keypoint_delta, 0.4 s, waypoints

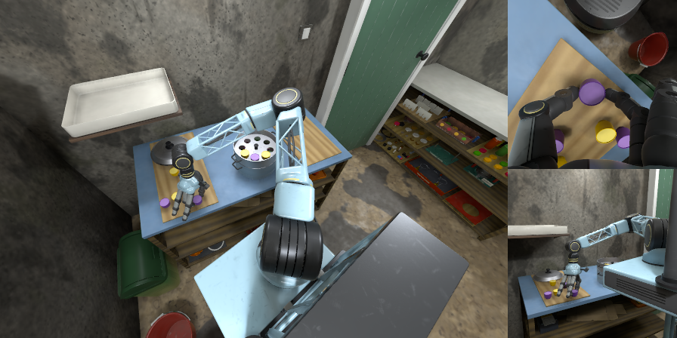R -288 881 482, 1 99 -15, -48 -13 -87, 43, tips 0 -35 176, 30 116 164, 0 31 178, -30 119 162. Camera 924, 0 80 61, 100 0 0

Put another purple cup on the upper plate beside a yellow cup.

R500448500493498486508502513t500503499i500501500m500496499r500496504
